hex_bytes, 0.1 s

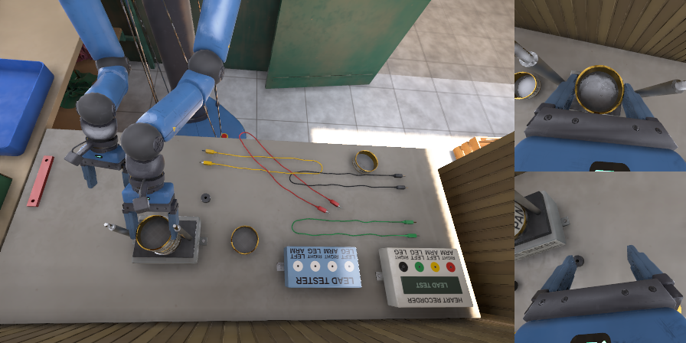R -349 700 227, -8 81 -58, -99 0 14, 94. L -184 615 87, 0 74 -67, -100 0 0, 81. Camera 780, 9 92 38, 100 -10 0

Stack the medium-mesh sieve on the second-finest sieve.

8008008008008008000118008008008008008003DC
